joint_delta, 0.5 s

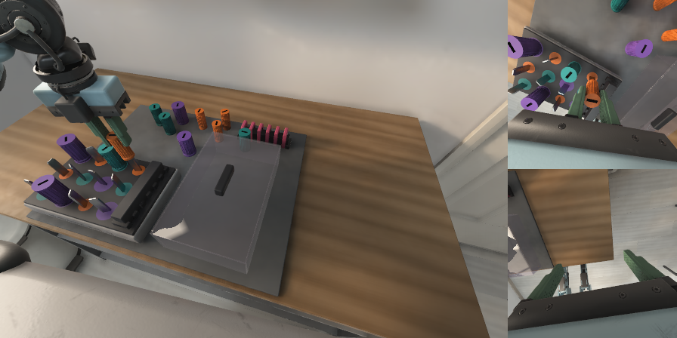R joints 14 133 42 112 133 -88 44, 411 -282 1083, 0 0 -100, 0 -100 0, 110. L joints 137 68 -93 114 -81 96 -122, 455 346 930, 0 -1 -100, 20 -98 1, 25. Torso joints 328. Base. Head 11 52. Camera 213 15 1222, 60 12 -79, 20 -98 0

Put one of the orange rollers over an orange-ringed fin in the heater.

L467507459514458441500476
